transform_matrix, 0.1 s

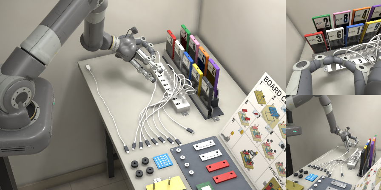R 547 491 111, 90 13 -42, 6 -98 -17, 0, tips 0 -12 157, 30 126 156, 0 7 160, -30 126 156. Base. Camera 361 -1024 1251, 7 74 -67, 100 -9 1
matrix: 0.438 0.065 0.896 0.547 -0.121 -0.984 0.130 0.491 0.891 -0.166 -0.424 0.111; gripper: 0.000; thumb: 0.000 -0.012 0.157; index: 0.030 0.126 0.156; middle: 0.000 0.007 0.160; ring: -0.030 0.126 0.156
base: 0.000 0.000 0.000

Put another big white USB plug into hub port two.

matrix: 0.304 0.114 0.946 0.572 -0.051 -0.990 0.135 0.487 0.951 -0.089 -0.295 0.105; thumb: 0.000 -0.001 0.151; middle: 0.000 -0.013 0.147
